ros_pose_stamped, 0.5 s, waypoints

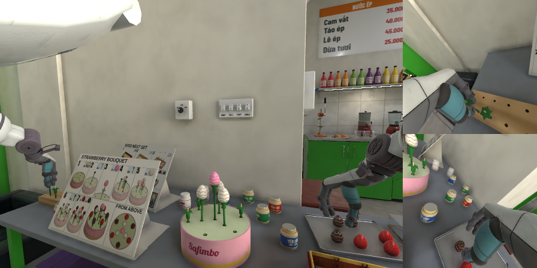R 743 -471 93, 2 0 -100, 79 62 1, 44, tips 21 25 153, 33 90 154, 9 90 155. L 611 747 107, 1 0 -100, -70 -71 0, 0, tips 22 -46 152, 34 -66 154, 8 -68 154. Base. Camera 34 -296 417, 92 37 -9, 37 -93 -2
right_pose: {position: {x: 0.7426, y: -0.4713, z: 0.0927}, orientation: {x: 0.437, y: 0.899, z: 0.004, w: 0.006}}
right_gripper: {position: 0.0443}
right_thumb: {thumb_x: 0.0215, thumb_y: 0.0254, thumb_z: 0.1531}
right_index: {index_x: 0.0335, index_y: 0.0899, index_z: 0.1544}
right_middle: {middle_x: 0.0090, middle_y: 0.0902, middle_z: 0.1546}
left_pose: {position: {x: 0.6110, y: 0.7473, z: 0.1071}, orientation: {x: -0.925, y: 0.380, z: -0.005, w: 0.000}}
left_gripper: {position: 0.0002}
left_thumb: {thumb_x: 0.0219, thumb_y: -0.0465, thumb_z: 0.1520}
left_index: {index_x: 0.0337, index_y: -0.0664, index_z: 0.1540}
left_middle: {middle_x: 0.0085, middle_y: -0.0677, middle_z: 0.1539}
base: {forward: 0.0000, left: 0.0000, turn_left: 0.000}

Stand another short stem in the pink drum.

right_pose: {position: {x: 0.7426, y: -0.4711, z: 0.0925}, orientation: {x: 0.437, y: 0.899, z: 0.004, w: 0.007}}
right_gripper: {position: 0.0441}
right_thumb: {thumb_x: 0.0214, thumb_y: 0.0256, thumb_z: 0.1531}
left_pose: {position: {x: 0.6094, y: 0.7351, z: 0.3093}, orientation: {x: -0.897, y: 0.441, z: -0.008, w: 0.002}}
left_gripper: {position: 0.0000}
left_thumb: {thumb_x: 0.0233, thumb_y: -0.0598, thumb_z: 0.1473}
left_index: {index_x: 0.0318, index_y: -0.0589, index_z: 0.1511}
left_middle: {middle_x: 0.0080, middle_y: -0.0607, middle_z: 0.1505}
base: {forward: 0.0000, left: 0.0001, turn_left: 0.000}
